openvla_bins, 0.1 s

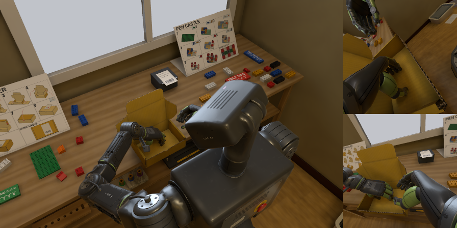R 46 39 1236, -72 64 28, -38 -69 62, 30, tips 15 24 125, 21 69 126, 4 69 126, -13 70 122, -28 72 109. L -78 154 1308, -3 63 78, -84 41 -36, 54, tips 15 -12 124, 21 -80 125, 4 -81 125, -13 -81 122, -27 -84 109. Base. Camera 1082, 0 -68 -73

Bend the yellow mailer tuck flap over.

128 128 128 128 128 128 79 128 128 128 128 128 128 128 128 128 128 128 128 128 128 128 128 128 128 128 128 128 139 128 128 128 128 128 128 128 128 128 128 128 128 128 128 128 128 128 128
